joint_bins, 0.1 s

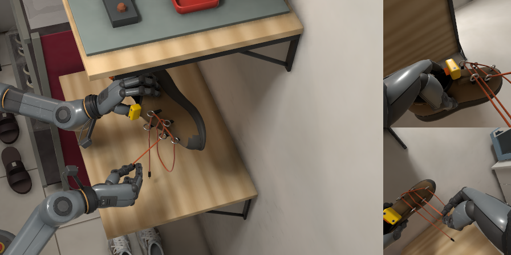R joints -6 56 -22 129 -13 -36 144, 563 -196 226, 63 72 -30, 75 -67 -3, 0, tips 15 38 123, 24 53 125, 6 45 64, -14 43 57. L joints 27 13 -37 87 -99 -33 120, 653 -58 298, 95 -27 -18, -19 -1 -98, 58, tips 17 -9 124, 27 -81 125, 6 -85 125, -16 -88 121. Torso joints 654. Camera 324 -1005 1558, 25 53 -81, 93 -36 5

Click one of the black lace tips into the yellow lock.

125 114 133 125 114 141 128 0 128 128 128 128 128 128 128 128 128 128 128 128 128 128 128 129 129 128 127 113 128 128 128 128 128 128 128 128 128 128 128 128 128
